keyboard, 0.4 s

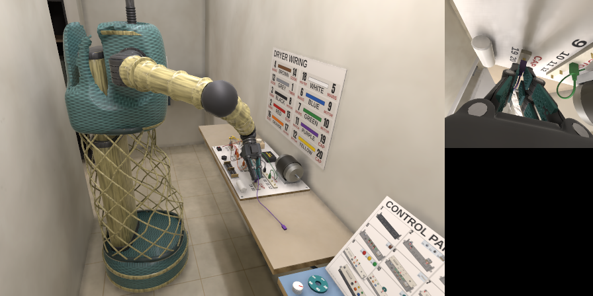R 178 672 1080, 19 70 -69, 97 0 26, 12. Base. Camera 1589, 2 45 90, 100 -3 0

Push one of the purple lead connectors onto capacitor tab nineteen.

> x10
